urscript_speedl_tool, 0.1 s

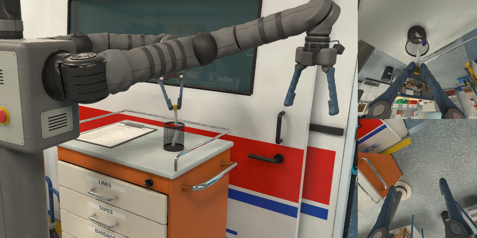R 370 217 1025, 0 100 0, 65 0 -76, 124. L -10 300 1378, 14 87 -47, 99 -10 10, 13. Camera 1351, 0 25 97, 100 -2 0

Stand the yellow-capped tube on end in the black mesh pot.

speedl(in_tool([0.000, 0.000, 0.000, 0.00, 0.00, 0.00]), a=5) # right
rq_move(0) # right
speedl(in_tool([0.079, -0.013, 0.131, 0.00, 0.00, 0.00]), a=5) # left
rq_move(237) # left
